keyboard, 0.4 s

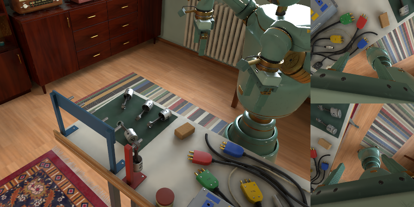R 196 467 979, 0 100 0, -5 0 100, 110. L 319 478 628, -7 100 1, -5 -1 100, 75. Camera 1606, 2 62 78, 100 -3 0

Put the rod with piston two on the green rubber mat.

L> a27 f37 s40 q5 j16 x40
